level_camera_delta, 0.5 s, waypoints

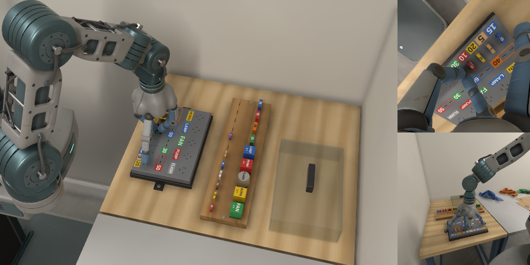R -99 975 876, 2 100 7, 97 0 -24, 0, tips 0 -10 157, 107 0 151, 0 9 157, -107 0 151. Base. Camera 1833, 1 75 66, 100 -1 0

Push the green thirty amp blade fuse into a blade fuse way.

R500498500499500501512t500494500i516500489m500507500r484500488 B500500500
